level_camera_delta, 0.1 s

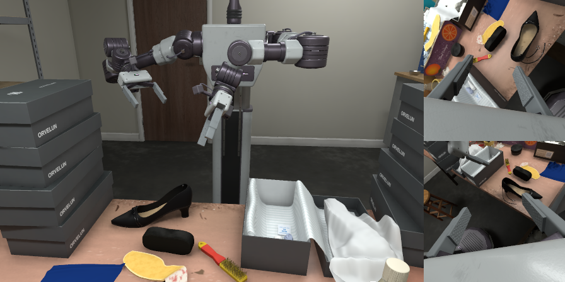R -218 237 1022, 56 56 -61, -73 -2 -68, 104. L -20 301 807, -33 73 -60, -27 54 80, 79. Camera 1298, 0 35 94, 100 0 0

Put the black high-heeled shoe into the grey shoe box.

R500500500500500500500 L466538514496512485500
